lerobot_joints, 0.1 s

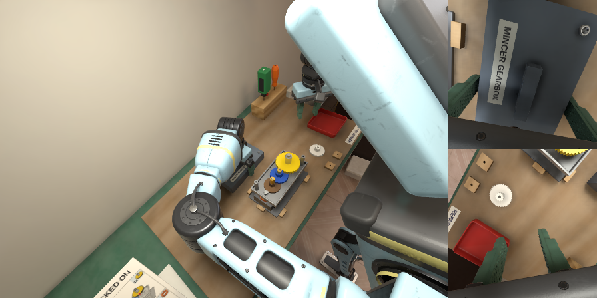R joints 129 52 -95 123 -79 91 -69, 410 -214 186, 0 0 -100, 65 76 0, 44. L joints 110 13 -96 78 87 -82 -24, 541 30 45, 0 0 -100, 100 0 0, 110. Torso joints 420. Base. Camera 210 320 706, 51 -37 -78, -74 -65 -17
{"right_j1.pos": 129.0, "right_j2.pos": 51.8, "right_j3.pos": -94.5, "right_j4.pos": 123.1, "right_j5.pos": -79.2, "right_j6.pos": 90.6, "right_j7.pos": -68.7, "right_grip.pos": 40, "left_j1.pos": 110.0, "left_j2.pos": 12.6, "left_j3.pos": -96.2, "left_j4.pos": 77.9, "left_j5.pos": 86.6, "left_j6.pos": -81.6, "left_j7.pos": -24.4, "left_grip.pos": 100, "t1.pos": 419.8, "forward.pos": 0.0, "left.pos": 0.0, "turn_left.pos": 0.0}

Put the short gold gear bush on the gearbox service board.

{"right_j1.pos": 128.9, "right_j2.pos": 51.8, "right_j3.pos": -94.6, "right_j4.pos": 123.1, "right_j5.pos": -79.3, "right_j6.pos": 90.5, "right_j7.pos": -68.8, "right_grip.pos": 40, "left_j1.pos": 112.8, "left_j2.pos": 13.0, "left_j3.pos": -95.8, "left_j4.pos": 78.8, "left_j5.pos": 89.1, "left_j6.pos": -83.1, "left_j7.pos": -24.1, "left_grip.pos": 100, "t1.pos": 420.5, "forward.pos": -0.1, "left.pos": -0.1, "turn_left.pos": 0.0}
